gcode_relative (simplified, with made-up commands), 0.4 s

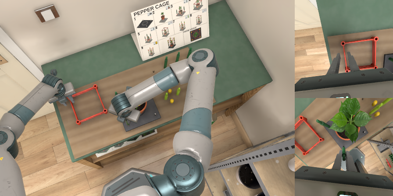R 417 -219 156, 0 0 -100, -82 -58 0, 15. L 677 -21 81, 0 0 -100, -15 -99 0, 30. Base. Camera 114 -140 1428, 26 -16 -95, -54 -84 0

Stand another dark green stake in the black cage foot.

T1 G91 G1 X1.2 Y0.7 Z-18.8 A0.0 B0.0 C0.0 S0.6
